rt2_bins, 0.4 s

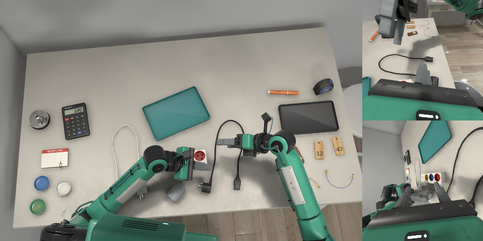R 511 -155 185, 7 85 -52, 21 -52 -83, 62. L 432 -100 136, 13 -81 -58, -99 -4 -16, 0. Camera 3 -156 1613, 37 11 -92, 14 -99 -6

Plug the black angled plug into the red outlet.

0 128 128 128 128 128 128 111 123 131 118 141 133 126 162
